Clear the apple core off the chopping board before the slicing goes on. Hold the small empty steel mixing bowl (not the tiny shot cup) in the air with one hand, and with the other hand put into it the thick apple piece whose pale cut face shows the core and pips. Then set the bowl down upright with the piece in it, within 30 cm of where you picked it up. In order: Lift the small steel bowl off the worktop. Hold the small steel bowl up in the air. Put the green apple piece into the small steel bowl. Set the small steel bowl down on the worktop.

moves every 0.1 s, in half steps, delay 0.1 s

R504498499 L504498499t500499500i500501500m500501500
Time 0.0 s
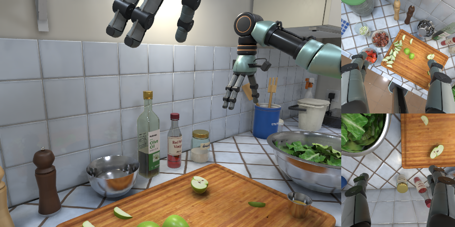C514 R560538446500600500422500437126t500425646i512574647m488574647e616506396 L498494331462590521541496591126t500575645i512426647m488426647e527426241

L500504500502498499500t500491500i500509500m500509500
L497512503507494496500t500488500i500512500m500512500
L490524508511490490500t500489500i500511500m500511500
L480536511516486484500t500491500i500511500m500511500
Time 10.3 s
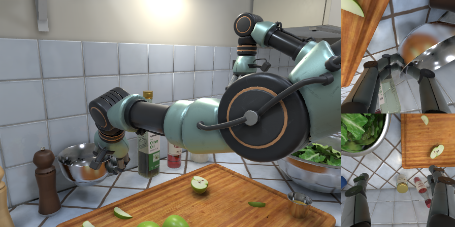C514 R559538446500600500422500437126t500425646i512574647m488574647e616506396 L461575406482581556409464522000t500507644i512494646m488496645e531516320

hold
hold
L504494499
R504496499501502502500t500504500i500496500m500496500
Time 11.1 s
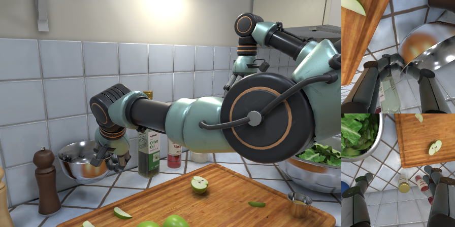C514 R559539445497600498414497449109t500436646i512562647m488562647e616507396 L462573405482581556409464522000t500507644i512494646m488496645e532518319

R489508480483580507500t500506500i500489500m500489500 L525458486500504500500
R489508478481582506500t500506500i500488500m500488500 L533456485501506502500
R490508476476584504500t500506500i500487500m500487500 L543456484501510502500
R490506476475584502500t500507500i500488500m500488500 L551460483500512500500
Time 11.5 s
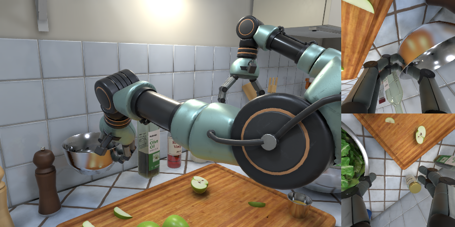C514 R555541440488599488401490512087t500444646i512548647m488548647e618509396 L468564402484581557411464526000t500507644i512495646m488497645e535524313

R491504478474586498500t500508500i500488500m500488500 L558468485500514500500
R491502478472584497500t500509500i500488500m500488500 L563476488500518500500
R490502476469584495500t500509500i500488500m500488500 L566480489500520500500
R492502475468582493500t500509500i500488500m500488500 L565482492500518500500
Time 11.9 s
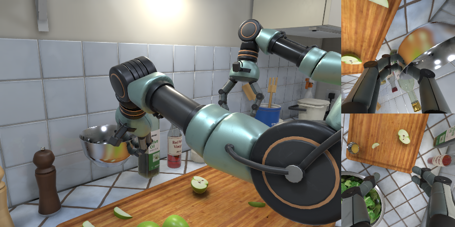C514 R552542435481596479422499562066t500453646i512536647m488536647e619510396 L479559399490581558414464535000t500507644i512495646m488497645e538528309

R492500475467582490500t500509500i500490500m500490500 L566486491500520500500
R493498477465578488500t500512500i500495500m500495500 L566488491500520500500
R493496477462578487500t500512500i500496500m500496500 L565486494500520500500
R493496477461578483500t500512500 L566486495500520500500
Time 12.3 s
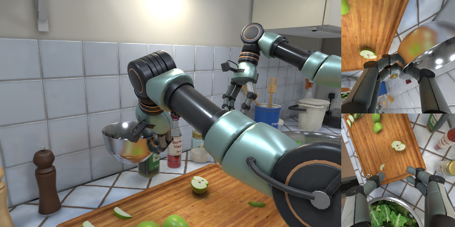C514 R550542430473591469470523593045t500464646i512526647m488526647e620512396 L493557398498581559419464547000t500507644i512495646m488497645e543532306

R495494477460576481500t500503499i500496499m500496499 L566490495500522500500
R495494477458574480500t500513496i500488497m500488497 L566492495500522500500
R495494477457574476500t500503500i500499500m500499500 L566492497500522500500
R495492477454574475500t500513497i500493498m500493498 L567492499500522500500
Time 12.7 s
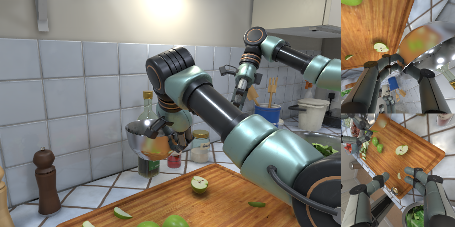C514 R548541425466585459525550583027t500475644i512519645m488519645e622514395 L506555397507581558427464559000t500507644i512495646m488497645e549536305

R497490478453570473500t500498502i500506502m500506502 L567496499500522500500
R498490480453566471500i500505501m500505501 L563498501502522499500
R495490478450566470500 L558498502502522499500
R493496479452562467500 L554498504500520500500
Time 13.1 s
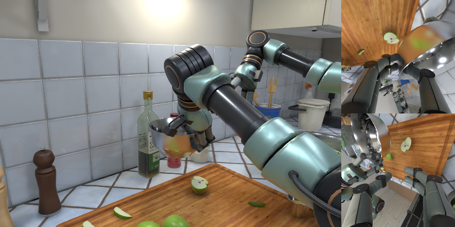C514 R546539421460577450569561538028t500477645i512522646m488522646e624516395 L520555397516581557438464569000t500507644i512495646m488497645e556538307

R486520483469538468500 L545498502501516502500
R477546487485514467500 L537498503501514502500
R472556490497498472500 L528500502500510500500
R475552493504492480500t500504500i500496500m500496500 L517498501499506498500
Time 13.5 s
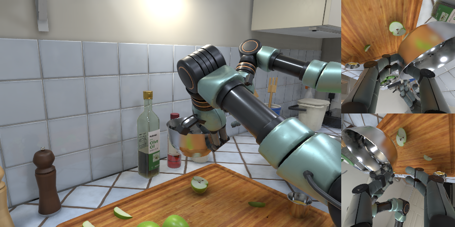C514 R542546418466576444588547510031t500475645i512524646m488524646e622514396 L529555398522581554446464576000t500507644i512495646m488497645e561539309

R483544493505492488500t500505500 L510498499
R487534494504496492500t500505500i500495500m500495500
R496518495t500505500i500495500m500495500
R501504497t500505500i500496500m500496500
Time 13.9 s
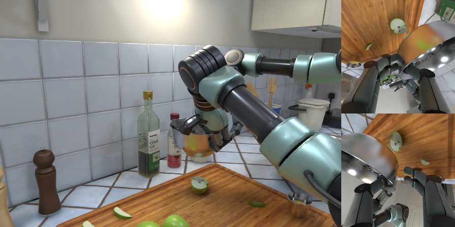C514 R538555417475580445591538515021t500481645i512519646m488519646e615502400 L530555399524581554447465577000t500507644i512495646m488497645e563539310

Rt500505500i500495500m500495500
Rt500505500i500495500m500495500
Rt500505500
Rt500505500i500495500m500495500
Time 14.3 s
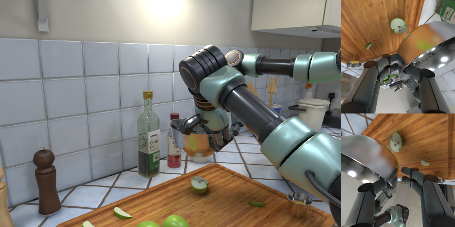C514 R538555417475580445591539515012t500486645i512514646m488514646e615502400 L530555398524581554447465577000t500507644i512495646m488497645e563539310

Rt500505500i500495500m500495500
Rt500505500i500495500m500495500
Rt500499500i500495500m500495500 L503496497503500501500
Ri500495500m500495500
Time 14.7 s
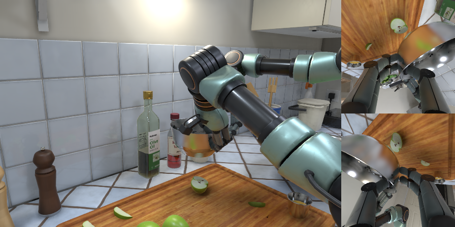C514 R538555417475580445591539514002t500490646i512510647m488509647e615502400 L530555398524581554447464577000t500508644i512495646m488496645e563539310

Rt500503499i500499500m500499500
Rt500517493i500492496m500492496
Rt500528485i500484491m500483491 L502498499
Rt500533478i500476486m500477486
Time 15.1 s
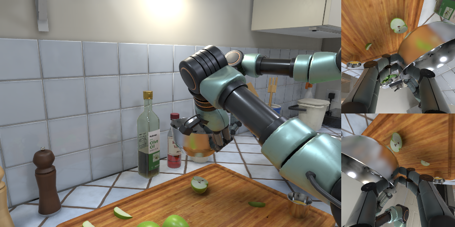C514 R538555417475580445591539514000t500491645i512508647m488506646e615502400 L530555398524581554447464577000t500508644i512495646m488496645e563539310

L501498497500500500500t500478487i500520489m500516492
Rt500531479i500475486m500477486 Lt500492497i500507497m500506498
Lt500501500i500499500m500499500
Lt500502500i500498500m500498500
Lt500503499i500497500m500497499
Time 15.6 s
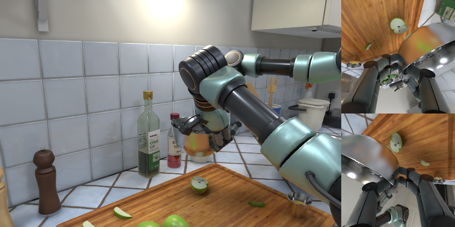C514 R538555417475580445591538514000t500493645i512507646m488505645e615502400 L530555398524581554447464577000t500510645i512494646m488495646e563539310

Lt500503499i500496500m500496500
Lt500513500i500486500m500484500
Lt500515501i500485501m500483501
Lt500511501
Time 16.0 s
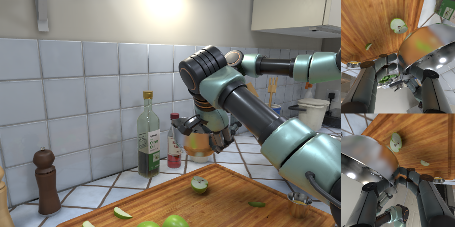C514 R538555417475580445591538514000t500493645i512507646m488505645e615502400 L530555398524581554447464577014t500517645i512486646m488487646e563539310

hold
Li500497500
Li500498500
L504494499
L505482496
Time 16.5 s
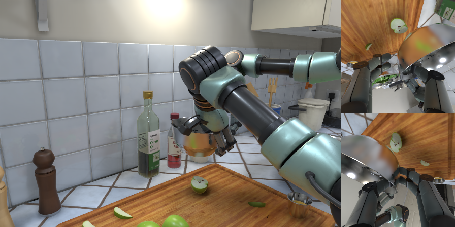C514 R538555417475580445591538514000t500493645i512507646m488505645e615502400 L530555398524581554447464577032t500525645i512477647m488476647e563539310

L508464491499502503500
L512450484496514508500
R506496498 L513446477494530514500
R513496506 L511462475500548527500
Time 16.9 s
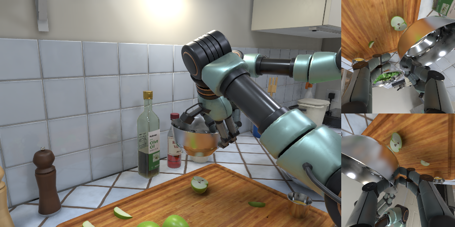C514 R538555417475580445591538514000t500493645i512507646m488505645e615502400 L531548396524582551454463581032t500525645i512476647m488476647e562538311

R523496518 L508484474506564538500t500504500i500496500m500496500
R536498528 L505504475509568548500t500513500i500487500m500487500
R546498538 L500514479510566551500t500521500i500479500m500479500
R554496543 L493528483505568549500
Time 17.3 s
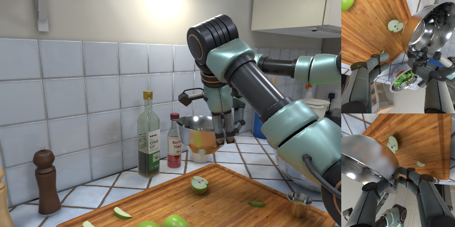C514 R543556422475580445591538514000t500493645i512507646m488505645e618503401 L532546391520587545504454589045t500532645i512470647m488470647e563538314

R558494550 L486540488502572544500
R553498546 L482548495499576536500t500504500
R545498540 L477554499502578531500
R535498529 L475556508511574534500
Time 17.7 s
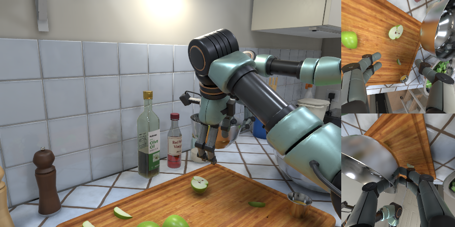C514 R554555433475580445591539514000t500493645i512507646m488505645e625506408 L528556389516592536567463565074t500546645i512455647m488455647e564538313

R523496518 L480556515523568539500
R514496506 L483560526529568543500
L485562537529564543500
L484564547528562541500
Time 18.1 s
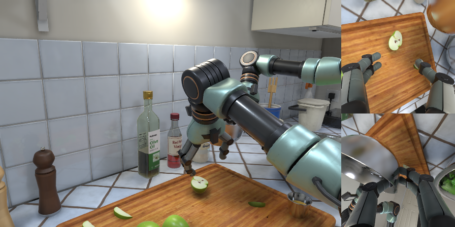C514 R557555436475580445591539514000t500493645i512507646m488505645e626506409 L524568394510589544594477524074t500546646i512455647m488455647e566540310

R502498499 L486560553526556536500
L488548546523546526500
L492532532517532513500
L497516516510518505500
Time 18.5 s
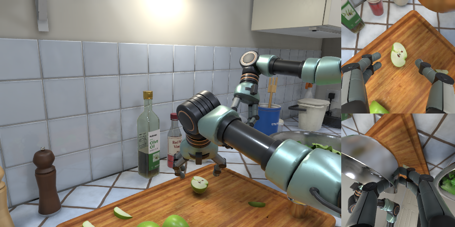C514 R557555436475580445591538514000t500493645i512507646m488505645e626506409 L521579404510583555599498485074t500546646i512455647m488455647e565540310

L501502504505506503500
Ri500474485m500478487
hold
hold
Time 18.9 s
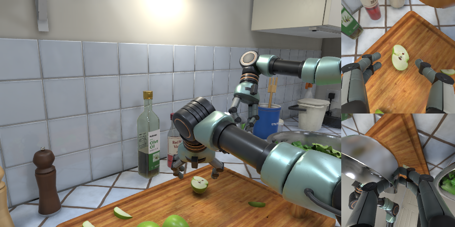C514 R557555436475580445591538515000t500493645i512507646m488505645e626506409 L520581405511582557598500480074t500546646i512455647m488455647e564539310

hold
R503496497 L500500500
R504494494 L500500500
L502500499
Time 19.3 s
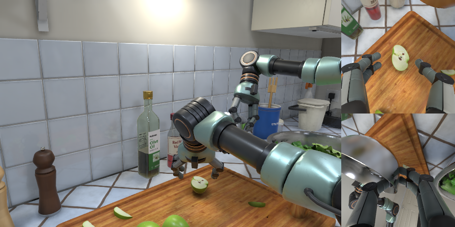C514 R557555436475580445591538514000t500493645i512507646m488505645e626506409 L520581406511582557598500481074t500546646i512455647m488455647e564539310

hold
hold
hold
L503510503
L507522508
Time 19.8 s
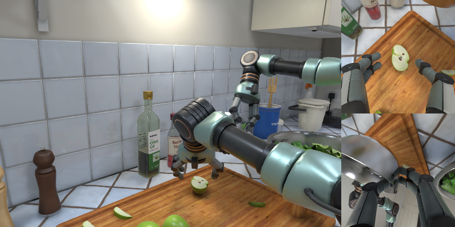C514 R557555436475580445591538514000t500493645i512507646m488505645e626506409 L520581406511582557598500481074t500546646i512455647m488455647e564539310

L510534511
L510538511498500501500t500496500i500504500m500504500
L508536510t500495500i500505500m500505500
L507526508t500495500m500505500
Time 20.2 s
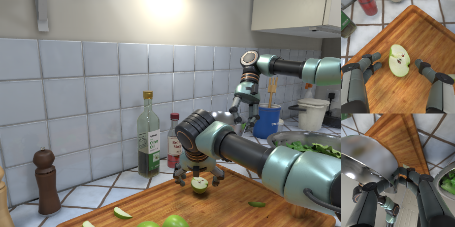C514 R557555436475580445591538514000t500493645i512507646m488505645e626506409 L522589409511582556598500481072t500545646i512456647m488456647e565539312

L505514503
R503496497 Lt500486498i500510499m500511499
Lt500476495i500518497m500518497
Lt500477495i500518497m500519497
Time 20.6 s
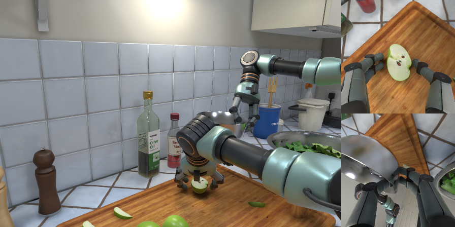C514 R558555436475580445591538515000t500493645i512507646m488505645e626506409 L522592409511582556598500481056t500536645i512463646m488463646e565538313

Lt500472491i500524494m500525494
Lt500472489i500528492m500523494
Lt500470488i500530491m500524493
Lt500470487i500530491m500524493
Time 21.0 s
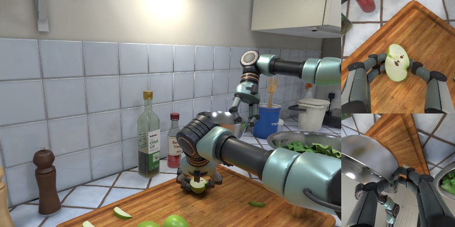C514 R557555436475580445591538514000t500493645i512507646m488505645e626506409 L522592409511582556598500481038t500526644i512469646m488474645e565538313

Lm500523493
hold
L502496499
L502490499
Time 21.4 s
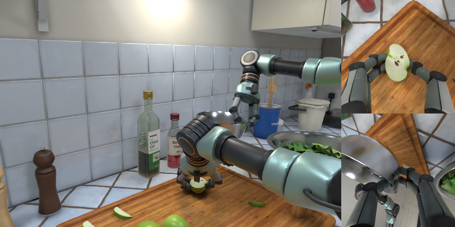C514 R557555436475580445591538514000t500493645i512507646m488505645e626506409 L522592409511582556598500481037t500526644i512470646m488474645e565538313

L502482499502500499500
L501476497503500497500
L501474496507500496500
L501472496511500494500
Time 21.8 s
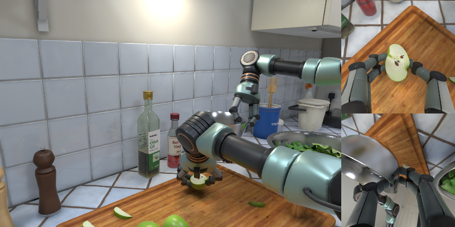C514 R558555436475580445591538514000t500493645i512507646m488505645e626506409 L522589409512581557598499481037t500526644i512470646m488474645e565538313

L501472497512500492500
L501472497514500491500
L501470497514500491500
L501464496511502494500
